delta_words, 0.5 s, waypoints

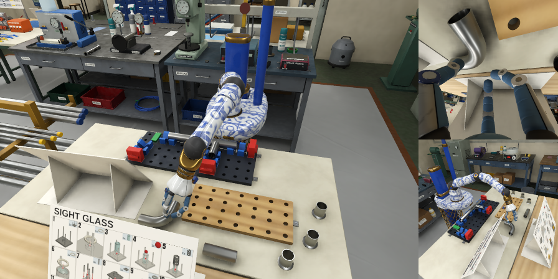R -145 741 560, -37 85 -37, 48 -17 -86, 39, tips 0 -56 147, 12 7 147, -12 6 147. Base. Camera 818, -1 60 80, 100 1 0

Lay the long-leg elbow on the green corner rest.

R left 19 down 50 near 3 tipnear 1 ccw 1 open 1t500500500i500500500m500500500 B500500500
